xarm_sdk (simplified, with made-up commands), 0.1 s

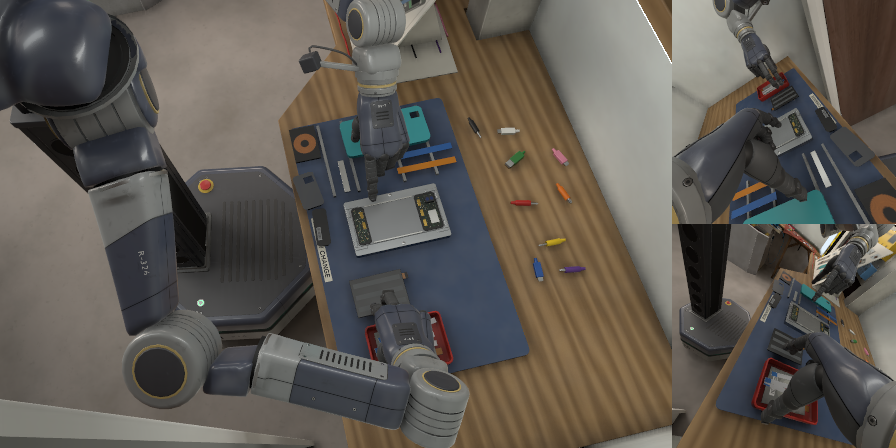R 391 -430 56, -8 -1 -100, -4 100 -1, 96, tips 15 -11 123, 23 103 125, 6 104 125, -10 40 66, -22 39 59. L 380 -139 83, -14 -8 -99, -19 98 -5, 72, tips 15 13 123, 15 -105 124, 6 -43 74, -10 -40 66, -22 -39 59. Base. Camera 342 -577 920, -2 37 -93, 100 -5 -4
right.set_servo_cartesian([391.1, -430.0, 55.6, -179.7, -4.9, -177.5])
right.set_gripper_position(850)
right.move_thumb(15.0, -11.0, 123.4)
right.move_index(23.4, 103.4, 125.1)
right.move_middle(5.8, 104.3, 125.2)
right.move_ring(-10.2, 40.4, 65.7)
right.move_little(-21.6, 39.1, 59.2)
left.set_servo_cartesian([379.6, -138.8, 83.1, -177.2, -9.0, -169.6])
left.set_gripper_position(637)
left.move_thumb(14.9, 12.6, 122.9)
left.move_index(15.4, -105.2, 123.5)
left.move_middle(6.1, -43.5, 74.0)
left.move_ring(-9.6, -40.4, 65.7)
left.move_little(-21.5, -39.1, 59.2)
base.move(0.0, 0.0, 0.0)

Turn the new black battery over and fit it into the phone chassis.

right.set_servo_cartesian([390.7, -420.9, 56.7, -179.8, -4.2, -185.5])
right.move_thumb(15.0, -10.9, 123.9)
right.move_index(23.5, 103.7, 125.3)
right.move_middle(5.8, 104.5, 125.0)
right.move_ring(-10.2, 40.4, 65.8)
right.move_little(-21.0, 39.2, 58.7)
left.set_servo_cartesian([379.4, -138.9, 83.3, -177.2, -9.0, -169.6])
left.move_thumb(14.8, 12.6, 123.0)
left.move_index(15.3, -105.2, 123.5)
left.move_middle(6.1, -43.5, 74.1)
left.move_ring(-9.7, -40.6, 65.7)
left.move_little(-21.4, -39.2, 59.2)
